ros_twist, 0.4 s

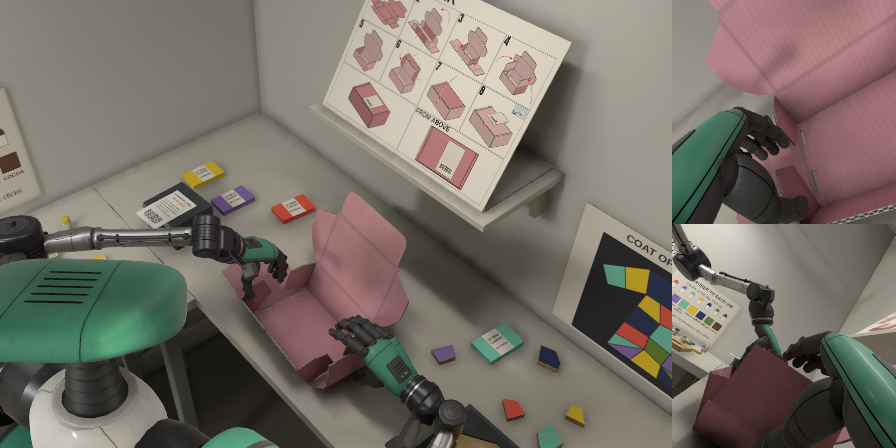R 483 -86 894, 14 85 -51, 8 51 86, 92, tips 15 -7 124, 21 100 125, 4 100 126, -12 100 122, -28 100 104. L 546 160 873, 1 -1 -100, -98 22 -1, 55, tips 15 -12 124, 21 -82 126, 4 -82 125, -12 -82 122, -27 -84 109. Base. Camera -201 -534 1972, 60 42 -68, 57 -82 0

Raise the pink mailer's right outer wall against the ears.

right_twist: {linear: {x: 0.000, y: 0.000, z: 0.000}, angular: {x: 0.00, y: 0.00, z: 0.00}}
right_gripper: {position: 0.092}
right_thumb: {thumb_x: 0.000, thumb_y: 0.000, thumb_z: 0.000}
right_index: {index_x: 0.000, index_y: 0.000, index_z: 0.000}
right_middle: {middle_x: 0.000, middle_y: 0.000, middle_z: 0.000}
right_ring: {ring_x: 0.000, ring_y: 0.000, ring_z: 0.000}
right_little: {little_x: 0.000, little_y: 0.000, little_z: 0.000}
left_twist: {linear: {x: 0.036, y: -0.022, z: 0.059}, angular: {x: 0.06, y: 0.29, z: 0.05}}
left_gripper: {position: 0.055}
left_thumb: {thumb_x: 0.000, thumb_y: 0.000, thumb_z: 0.000}
left_index: {index_x: 0.000, index_y: 0.000, index_z: 0.000}
left_middle: {middle_x: 0.000, middle_y: 0.000, middle_z: 0.000}
left_ring: {ring_x: 0.000, ring_y: 0.000, ring_z: 0.000}
left_little: {little_x: 0.000, little_y: 0.000, little_z: 0.000}
cmd_vel: {linear: {x: 0.000, y: 0.000}, angular: {z: 0.000}}
